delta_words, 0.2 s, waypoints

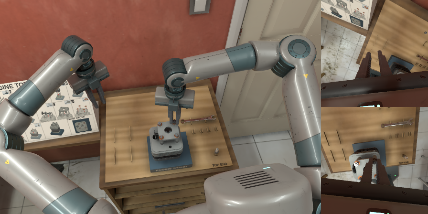R 21 784 504, 0 100 0, 99 0 -15, 12. L -266 733 561, 0 100 0, 77 0 63, 22. Base. Camera 1017, -3 81 59, 100 4 0

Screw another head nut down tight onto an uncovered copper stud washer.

R down 1 cw 38 close 12 L right 0 B501500500
